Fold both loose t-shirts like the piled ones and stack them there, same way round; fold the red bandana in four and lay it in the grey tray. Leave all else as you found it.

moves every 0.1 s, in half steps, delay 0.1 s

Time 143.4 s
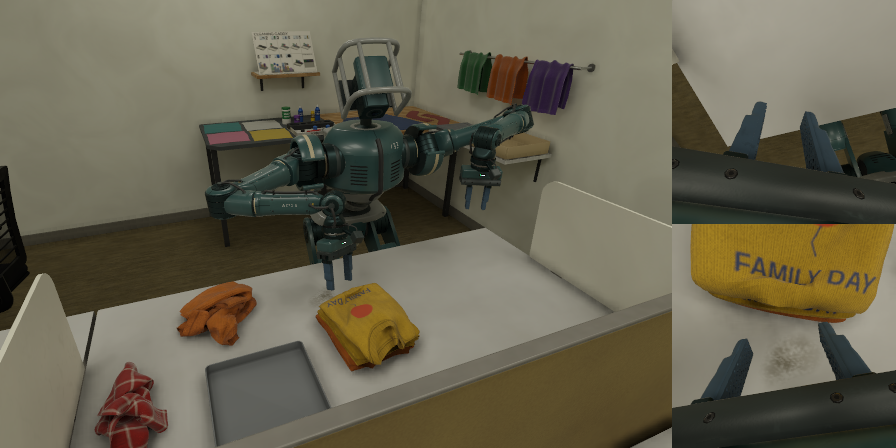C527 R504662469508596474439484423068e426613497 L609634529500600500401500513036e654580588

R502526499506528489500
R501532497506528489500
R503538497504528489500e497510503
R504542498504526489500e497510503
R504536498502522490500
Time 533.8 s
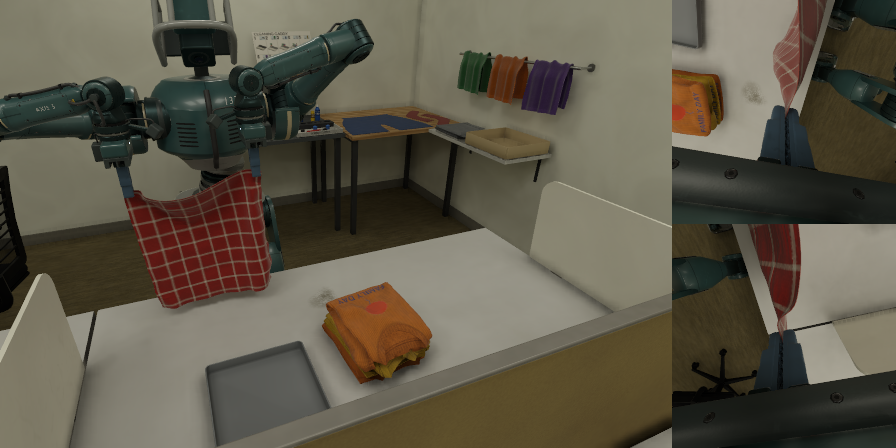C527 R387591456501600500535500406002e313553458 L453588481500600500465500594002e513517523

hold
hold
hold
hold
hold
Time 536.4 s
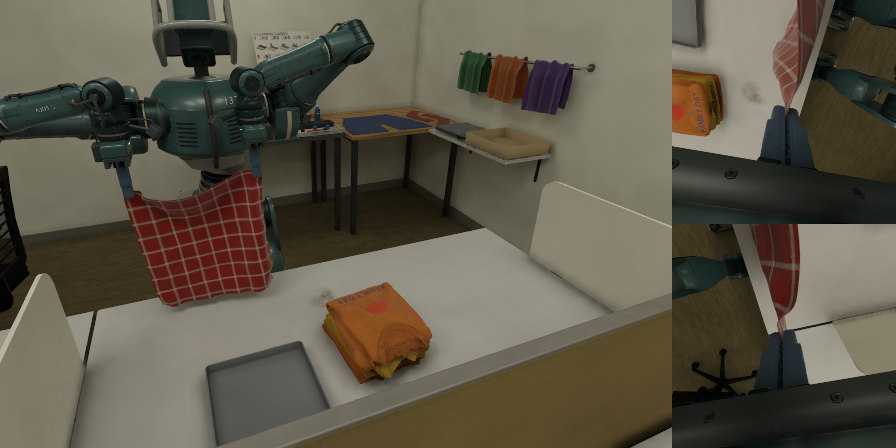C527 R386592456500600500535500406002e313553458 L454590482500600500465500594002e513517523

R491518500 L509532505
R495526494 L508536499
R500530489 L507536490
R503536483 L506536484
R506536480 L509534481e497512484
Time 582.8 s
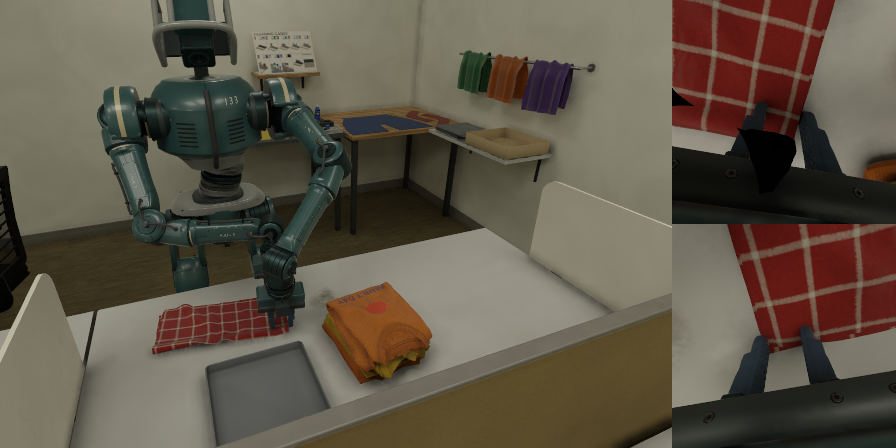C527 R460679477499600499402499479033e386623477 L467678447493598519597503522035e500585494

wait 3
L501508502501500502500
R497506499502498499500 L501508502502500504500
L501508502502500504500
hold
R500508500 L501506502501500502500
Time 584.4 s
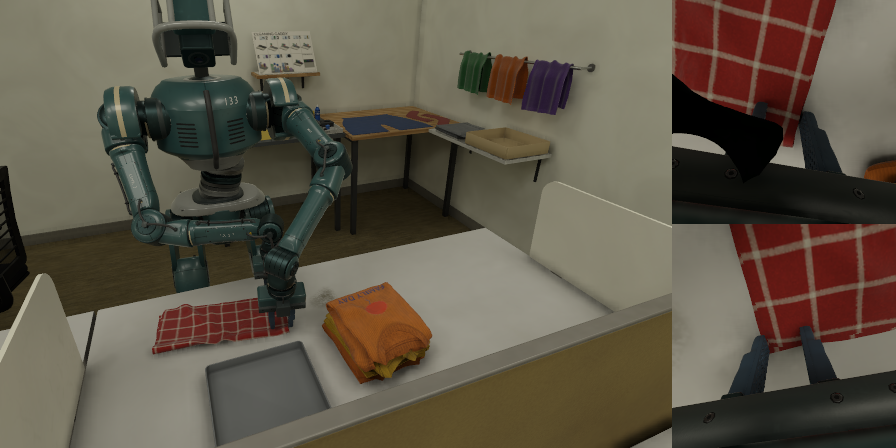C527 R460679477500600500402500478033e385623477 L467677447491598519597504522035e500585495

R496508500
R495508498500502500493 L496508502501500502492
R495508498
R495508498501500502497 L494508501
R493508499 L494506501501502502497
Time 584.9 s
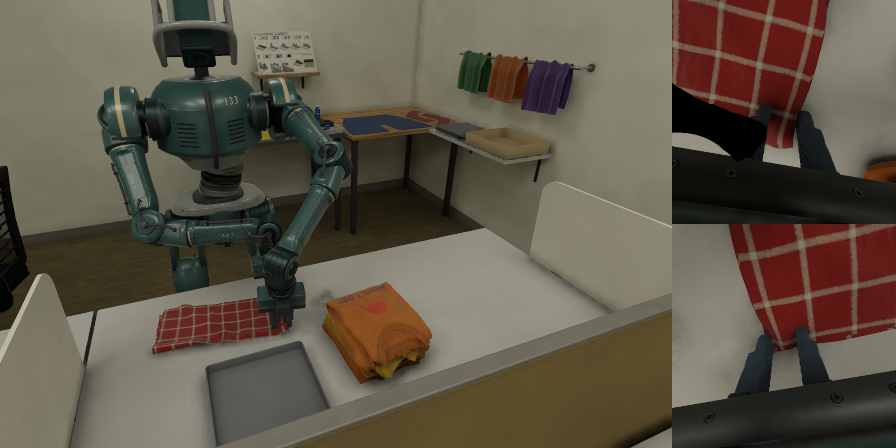C527 R460679477500600499402500478023e385623477 L467678447491598519597504523027e500585494

R493508499500500500497 L492506501501502502494
R492508497
R492508497501500502497 L496508502501500502497
L494508501
R495508498
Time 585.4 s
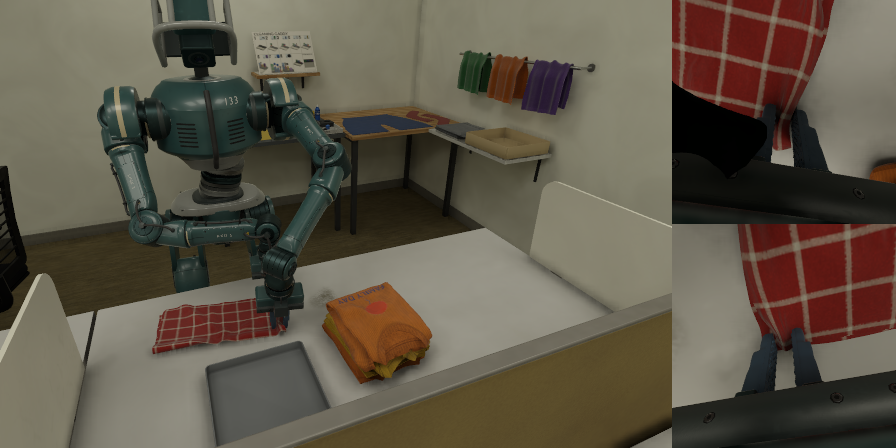C527 R459679476500600500403500478017e384623477 L466678447490598519597505522018e500586494

hold
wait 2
L498506501500500500503
L498506501500500500503
L499506503
L499506503501500502497
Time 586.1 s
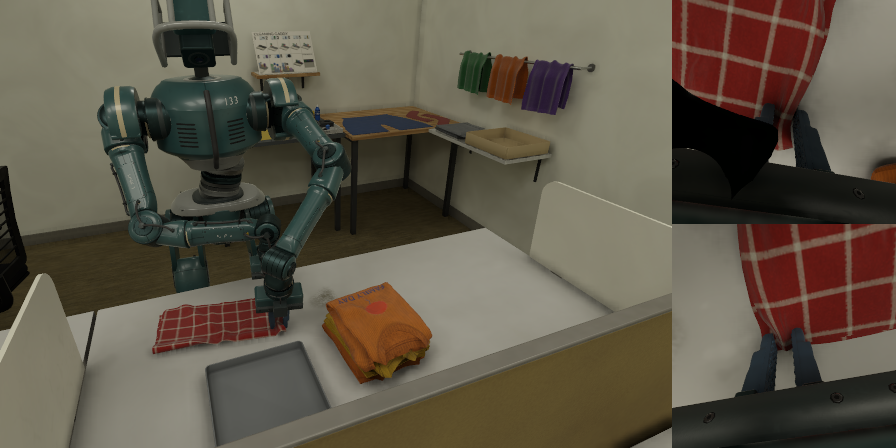C527 R458679476500600500403500478017e384623477 L465677447490598519597505522021e499586494

hold
hold
hold
R497508499500502500503
R497508499500502496500
R500508500502500495507 L501506502500500500503
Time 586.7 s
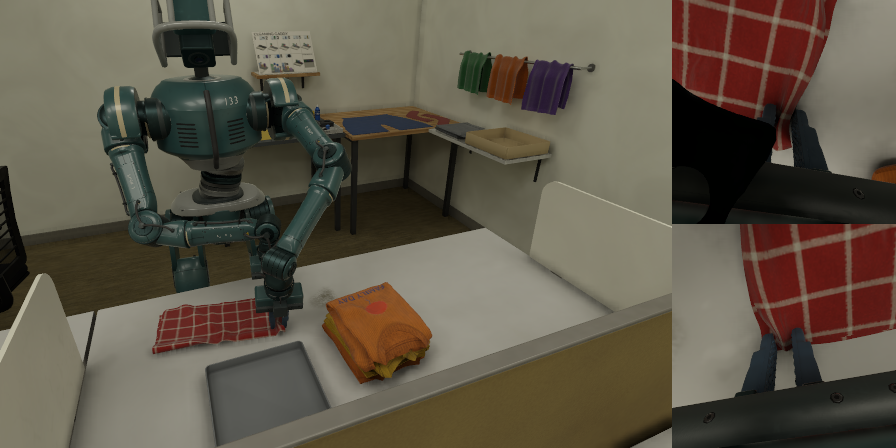C527 R458679476500600500403500478017e384623477 L465677447490598519597506522018e500586494

R503508501 L501506502500500500503
R504510500501500502508
R507510501 L503506503502500499497
R504508500499500503506 L503506503502500499490
R507508501500500500500
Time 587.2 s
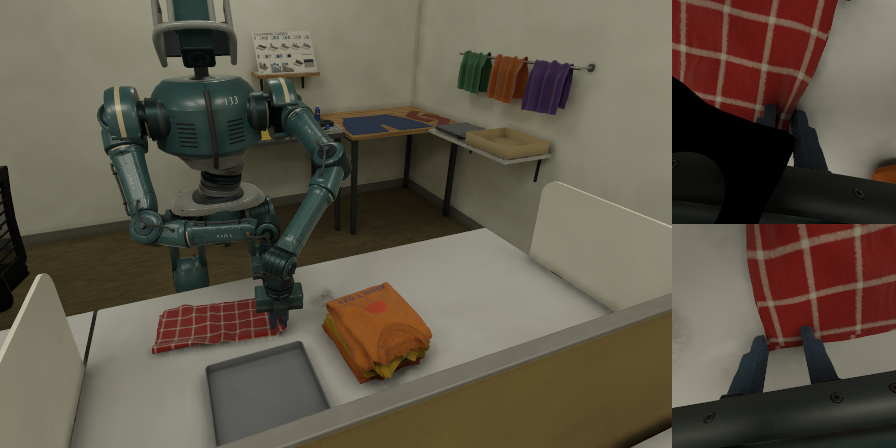C527 R460679476501600500402501478034e384623477 L465677447490598519597506523017e500586494

R504508500500500500503 L501506502500500500509
R504508500
hold
R502506499
R502508499500500500500
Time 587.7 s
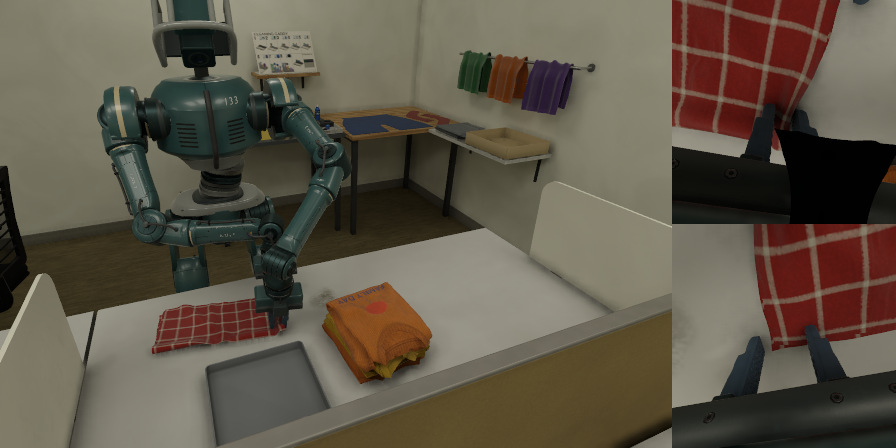C527 R461679477501600500403501478043e386623477 L465677447490598519597506523019e500586494

R502508499500502504500
R500508500498502505500
R500508500499500503500
hold
hold
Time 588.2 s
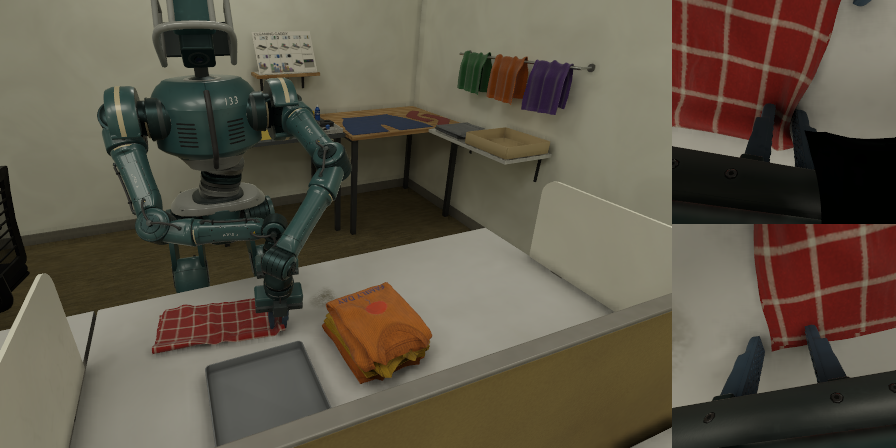C527 R461679477497600499402497478043e388622478 L465677447490598519597506523019e500586494

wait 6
R500508500500500500497
R497508499
R497508499500500500496
R495508498
R496508500500500500496
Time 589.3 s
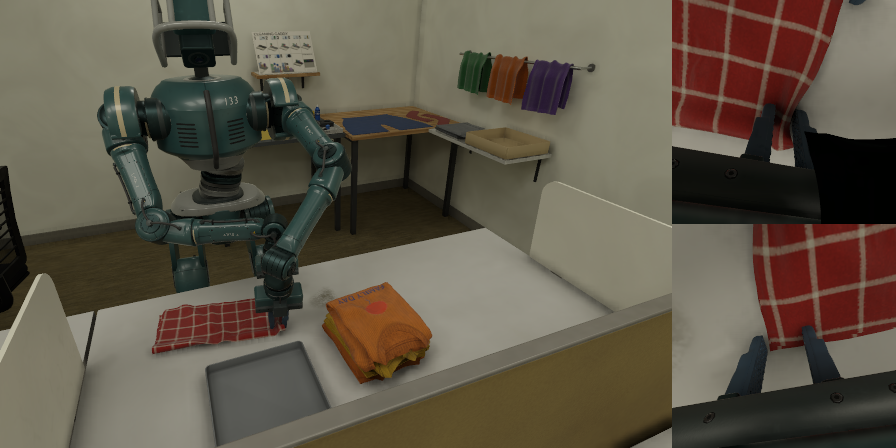C527 R461679477497600499403497478037e388622478 L465677447490598519597506523019e500586494

R495508498
R496508500500502500497
R495508498
R495508498501500502497
hold
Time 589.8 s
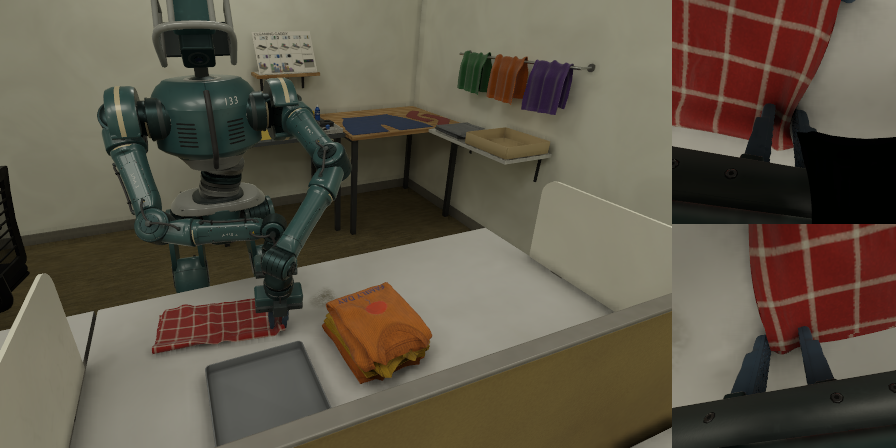C527 R460679477497600499402497478030e387622478 L465677447490598519597506523019e500586494

R496508500500500500497
R493508499
R493508499501500502497
hold
hold
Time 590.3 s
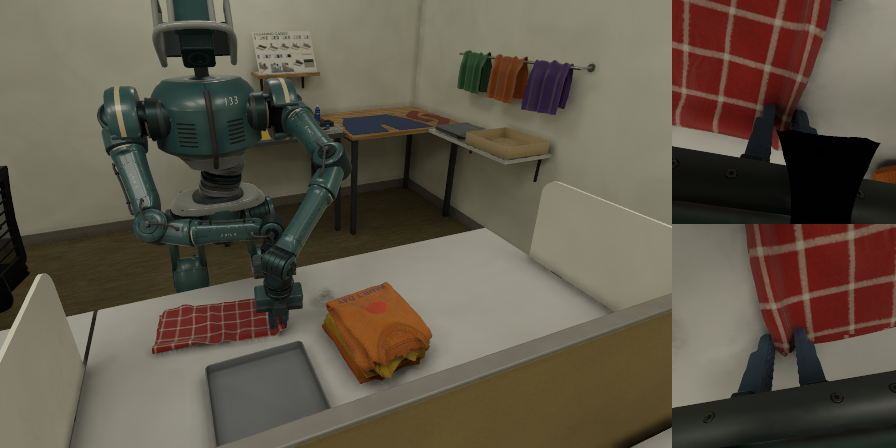C527 R459679476496600499403496478021e387622477 L465677447490598519597506523019e500586494

R495508498
hold
hold
R497508499
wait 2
R497508499499502503497 L503506501502502499497
L503508501
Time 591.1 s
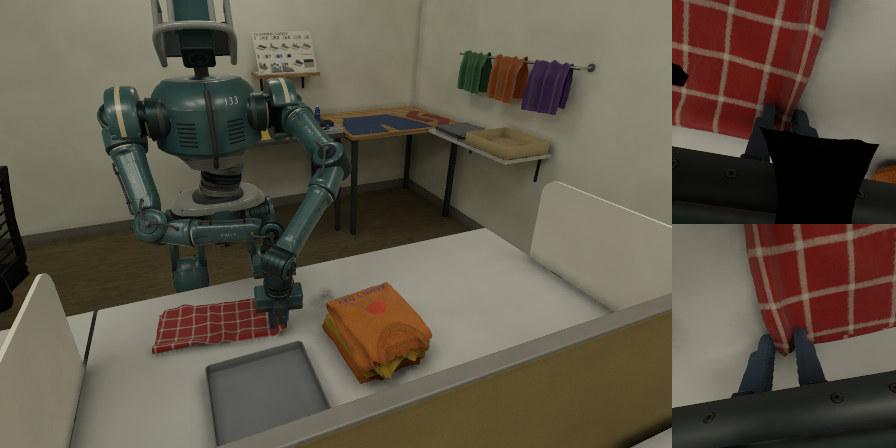C527 R459679476496600499403496478021e386622477 L465677447490598519597506523019e500586494

R497506499499500503497
R495506498
R495506498499500503497 L501506502500500500497
R495506498500500504500
R495508498500500504497 L499508503500500500497
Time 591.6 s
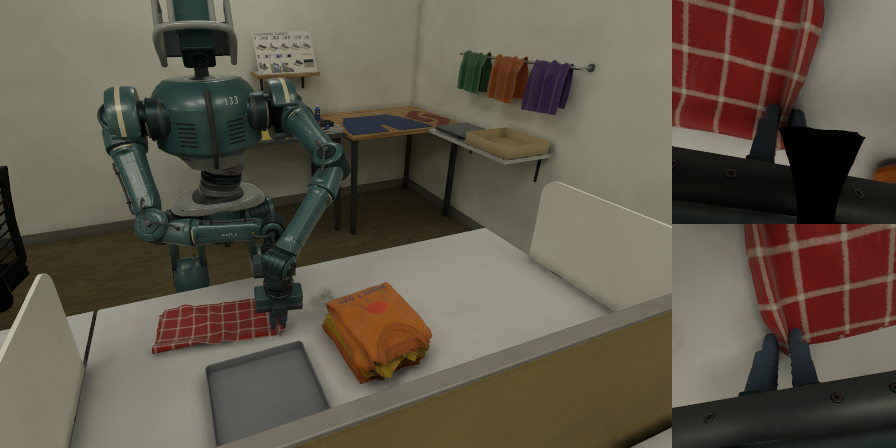C527 R458679476493600498403493478013e387622477 L465677447490598519597506522014e499586494

L498506501501500502500
R492506497499500503497 L496506502501500502497
R490506498498500505500 L496508502499500503500
R493508499500500504497 L496508502499500503500
R495508498500502504500 L496506502
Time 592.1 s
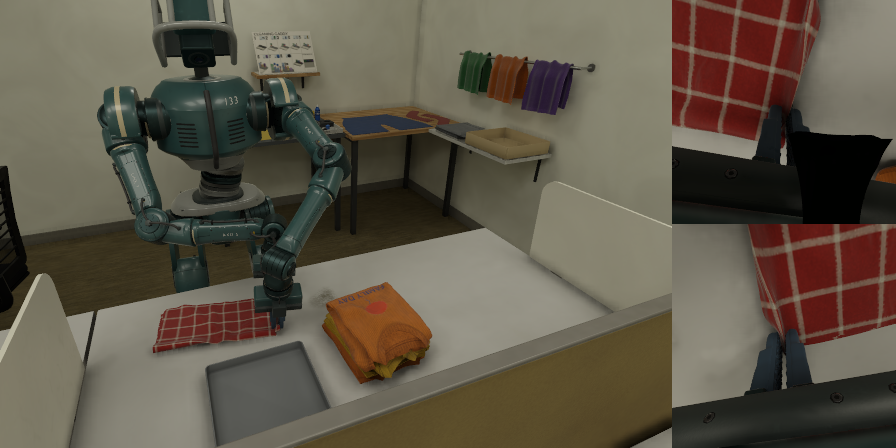C527 R457679476491600498403491478006e388622477 L464677447489598518597507522007e500586494

R495506498 L496506500501500502497
R495506498
L496506502
R496508500
hold
L498508501502500499490
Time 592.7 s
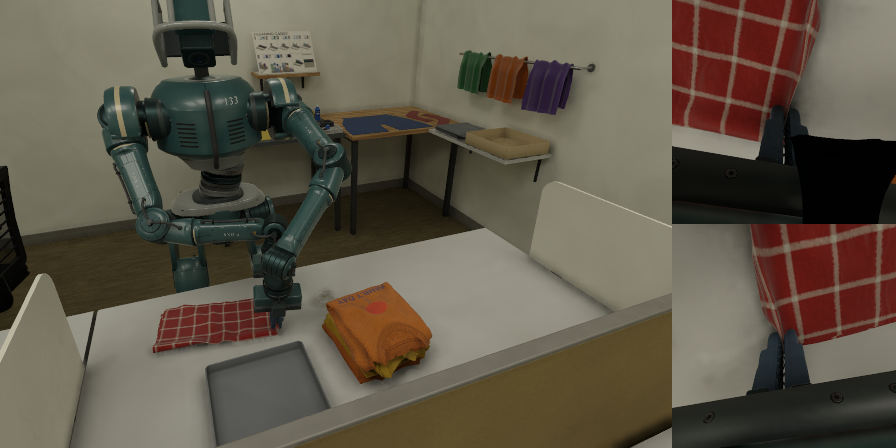C527 R457679476489599497403489479004e388622477 L464677447487598518597508522004e500586495

hold
L499506503
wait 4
R496506500
L501508502
hold
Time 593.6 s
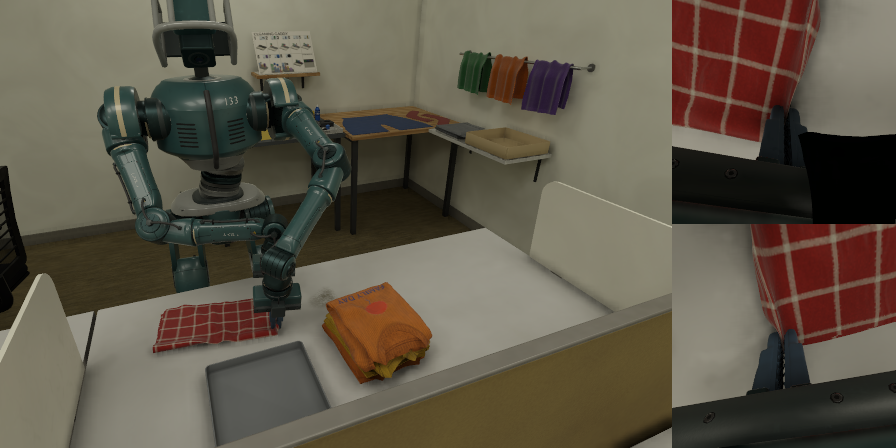C527 R457679476489599497403489479004e388622477 L463677447488598518597508522003e500586494

R497508499
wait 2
R495494498501500497500 L496496502
R490480498502500495500 L491482500501500497500
R487462499503500492500 L488462497501500493500
R485450500502498490500 L486450498503500492500
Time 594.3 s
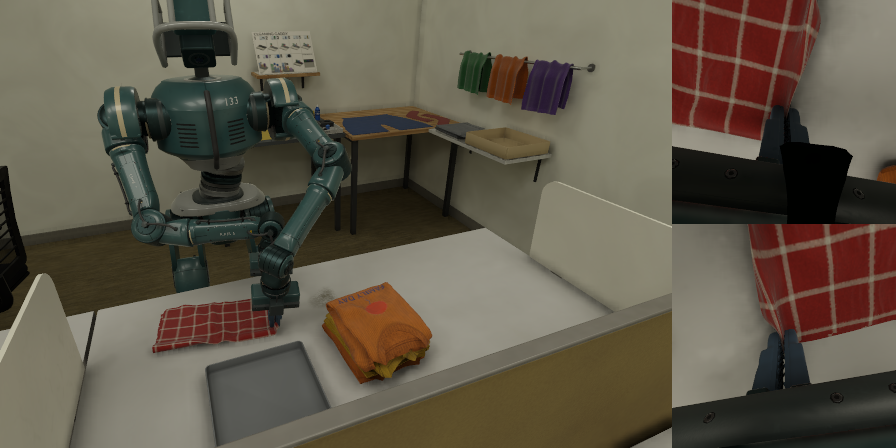C527 R456677476491600498403491478004e386622476 L463676447488598519597507522003e500585494

R483446497502498490500 L484448498503500492500
R482448495502498490500 L485448496501498493500
R478450495502494495500 L485448496502492495500
R475450494501488497500e478484475 L483450497501488497500
R472450491502484499500e478468460 L481450497500484500500
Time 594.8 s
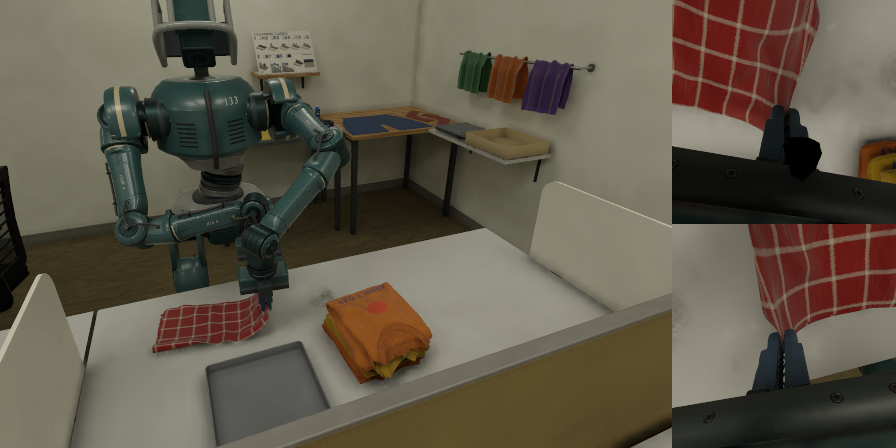C527 R451663475500600500403500476004e378622472 L459662446494598520597500525003e499576492

R467450490501482502500e475454448 L482448495500482500500
R465452489501482502500e473448444 L483450497500482500500
R464452488501482502500e471442445 L483450497500484500500
R464452488501482502500e469438450 L483452497500484500500
R465452489501484502500e469436455 L485452496500482500500
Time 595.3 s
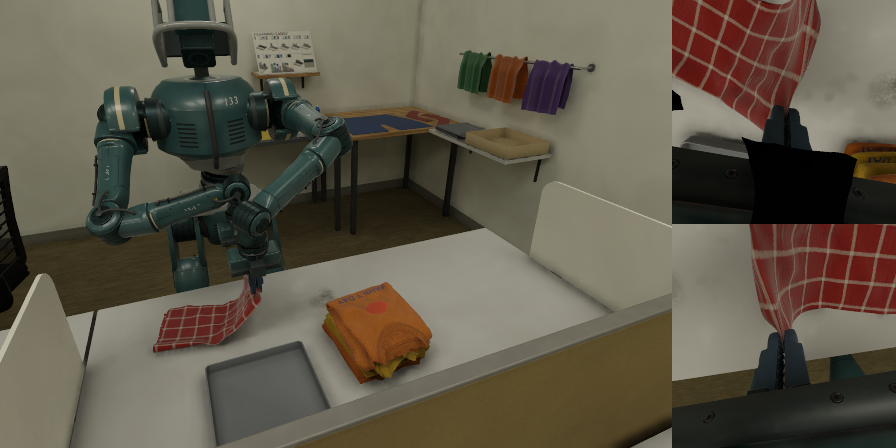C527 R442648472500600500409500459004e371610459 L453647445491598519592500540003e500569491

R465454489500484500500e470438461 L486454498500482500500
R467456490502482499500e472440466 L488456499502482499500
R472458491503482501500e476442471 L492456497502482499500
R476458491501482502500e481444476 L495458498500482500500
R479458492499480503500e485444481 L498458501498480501500
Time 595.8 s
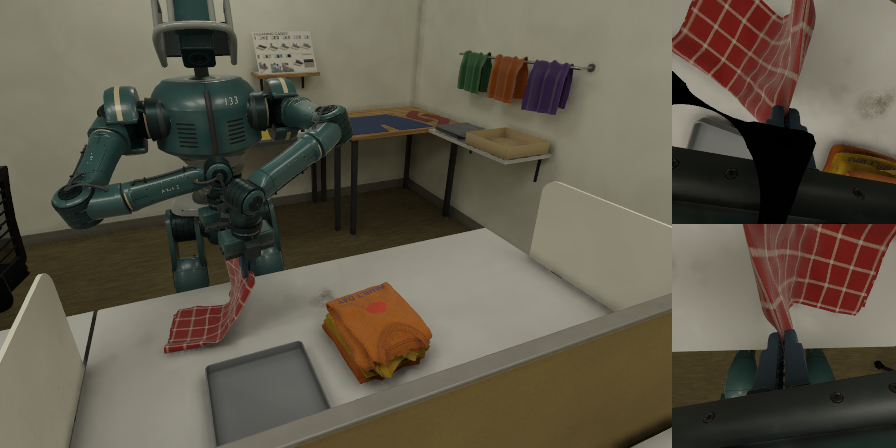C527 R434636469500600500416500445004e363594449 L450635444489598518584500555003e500562492

R481460491497476503500e487454486 L501458502497476503500
R483460490497474503500e489466490 L503460501495472504500
R485460487497474503500e491458489 L505460502496472502500
R486460484497474503500e491446489 L508460503496474502500
R486460484497472503500e490452491 L508460503496474502500
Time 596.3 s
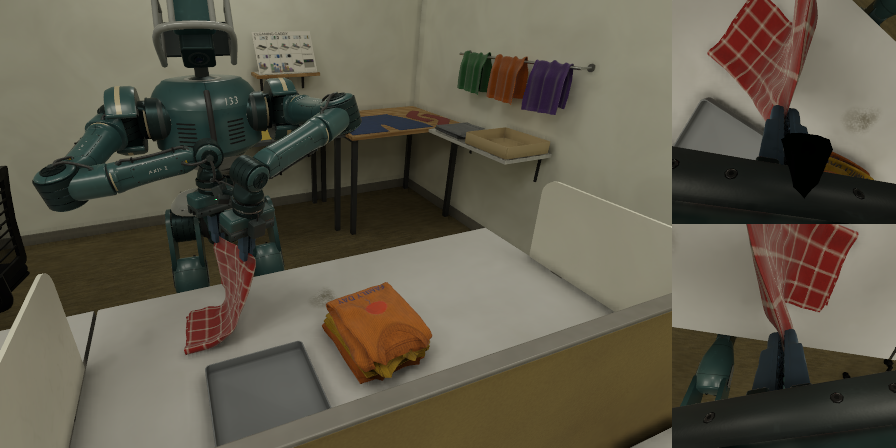C527 R429625466499600497431497428004e359582445 L450624445483598512569503572003e505555495

R488462483497472503500e491464495 L509462505496472502500
R489462481497474503500e489462496 L511462504495472502500
R493462479497474503500e487450495 L511462504495472502500
R493466479497474503500e488456497 L512464503496474502500
R494466476495474502500 L512466503496474502500
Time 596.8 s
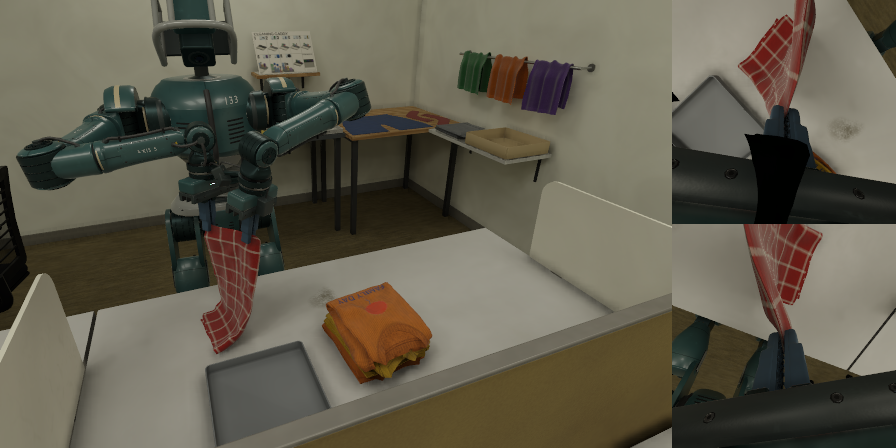C527 R427615461497600493451493413004e357569444 L452614447479598503549508587003e511548501

R494466476495474502500 L512466503496472502500
R497470477497474503500 L512468503496472502500
R497470477497474503500e492468501 L512470503496472502500
R498474477497474503500e493460503 L512474501496472502500e512476523
R498474475495474504500e495468502 L512476501496474500500
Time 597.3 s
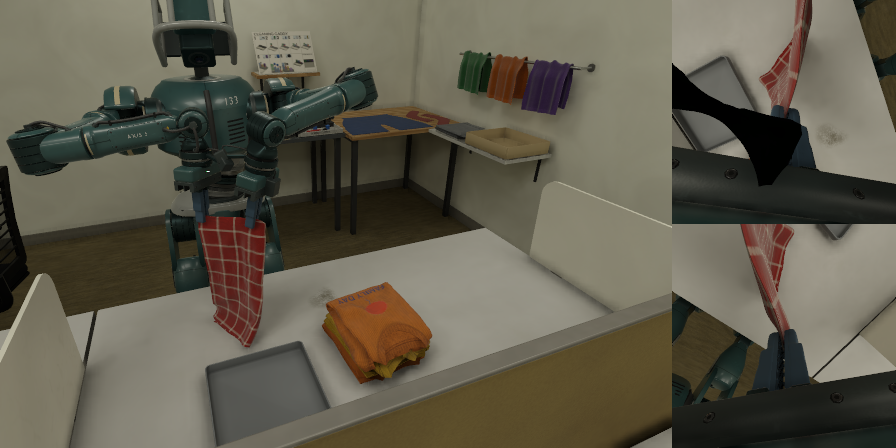C527 R426606455498599489474489404004e355562444 L455605448477597495526512596003e516543507

R499476474495474502500e499480503 L512476497494474501500
R501480473494474501500 L512480497493474499500
R504482470492476501500 L513480494493474499500
R505482467492476501500 L514482492490472498500
R509482465491476500500 L513482490490474498500
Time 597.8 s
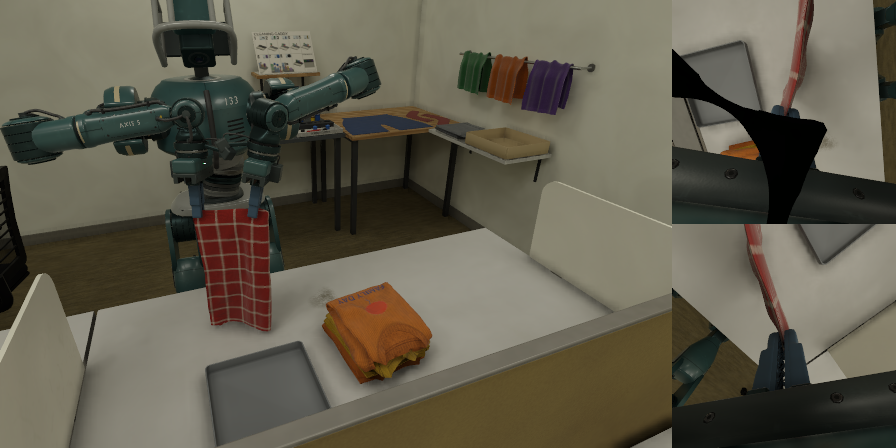C527 R427600448501599483498483401004e353556444 L456599447478596484503517598003e518537511

R509482461489476500500 L514484487490474498500
R510484458489474500500 L513484485492474497500
R511486456491474500500 L515488485492474497500
R512488453491476500500 L515488485490474498500
R513488455489476500500 L515490485490474498500
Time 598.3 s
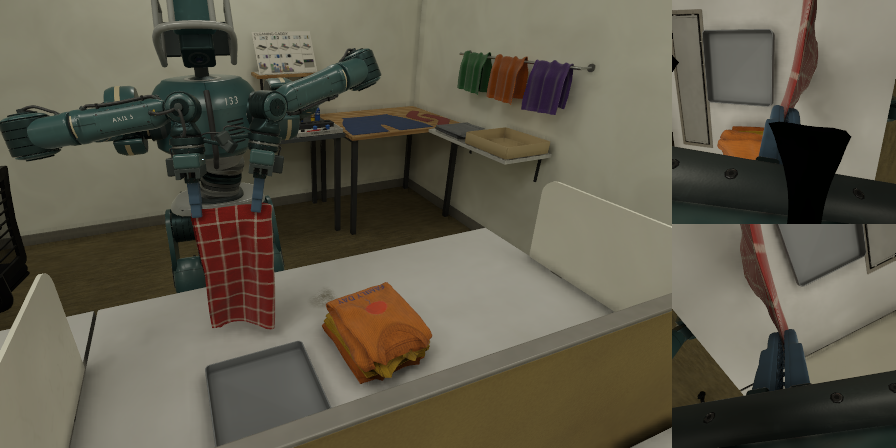C527 R430595438507597476521475405004e353554444 L459595444485595471480525595003e518532514

R512492462491480500500 L513492485492478497500
R509494470493486499500 L511496491495484498500
R503498481496492500500 L508498494497490497500
hold
R498502495
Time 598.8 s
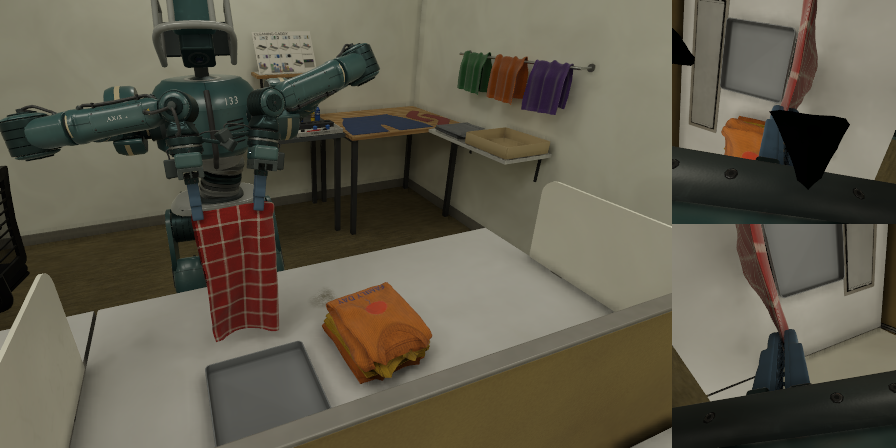C527 R433594431511595472534469411004e353554444 L460593441490593464466531589003e517530515

hold
hold
hold
hold
hold
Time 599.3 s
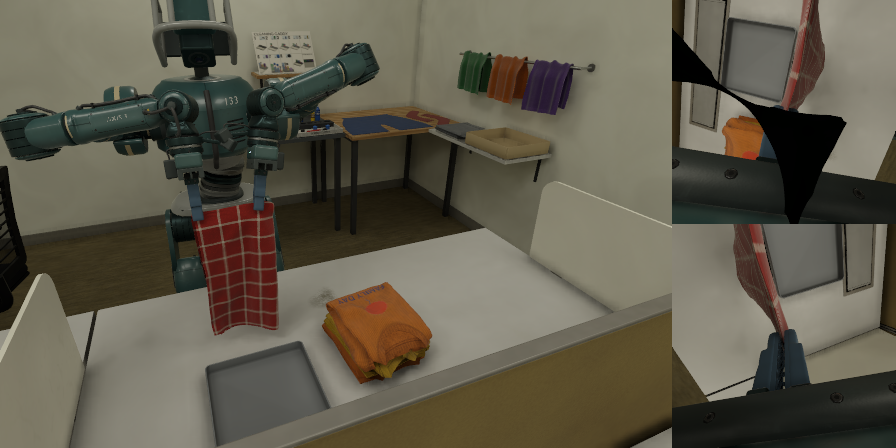C527 R433594430511595472534469411004e353554444 L461593441490593464466531589003e516529515

hold
hold
hold
hold
hold
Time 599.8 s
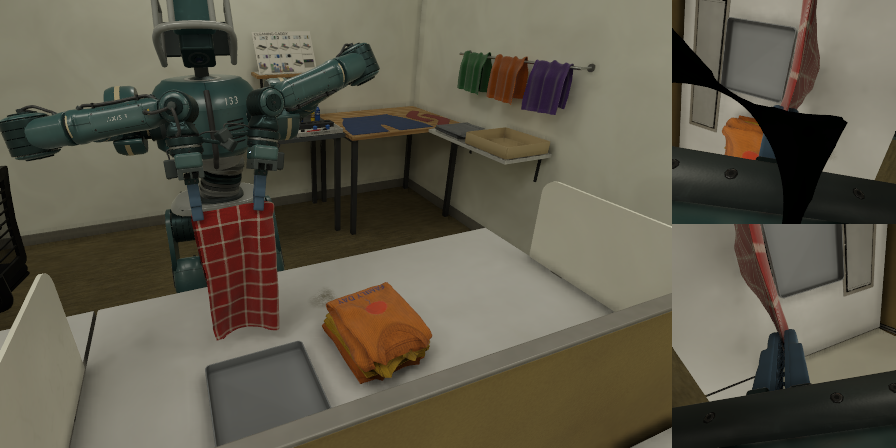C527 R433594430511595472534469411004e353554444 L461593441490593464466531589003e516529515

hold
hold
hold
hold
hold
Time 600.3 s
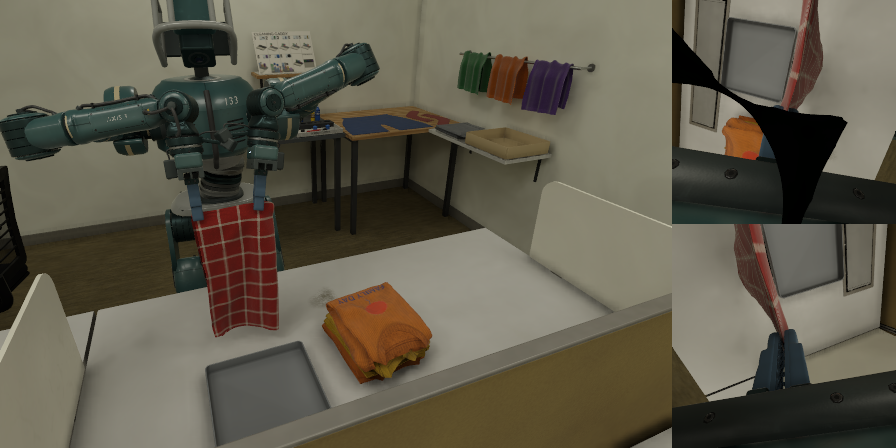C527 R433594430511595472534469411004e353554444 L461593441490593464466531589003e516529515

hold
R499500492501502502500 L506500495504500498500
R501496487503502503500 L509498490506500499500
R504496481506502504500 L512496484509500500500
R507496477509502505500 L513496479510500502500
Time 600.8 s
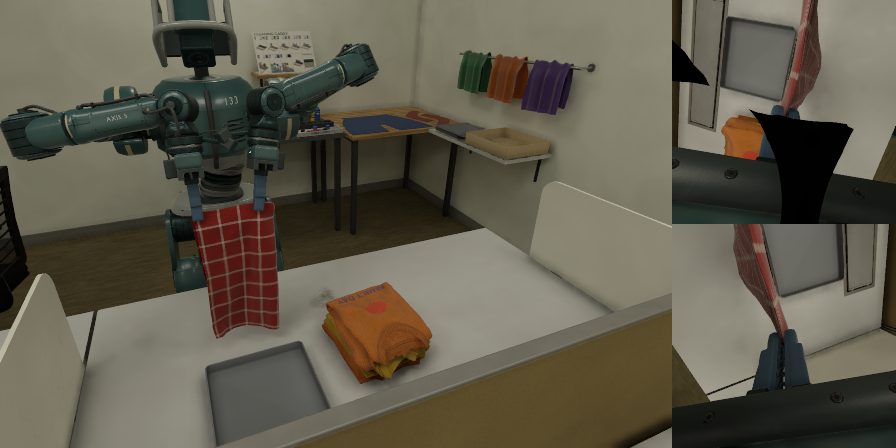C527 R433593429511596474534471410004e353554444 L461592440490594467466528590003e516530514

R506496475509502505500 L514498478510500502500e488504483
R506496475509502505500 L514498478510500502500
R508496474509502505500 L514498478512498501500
R508498473509502505500 L514500476512498501500
R508500473509502505500 L514502476512500501500
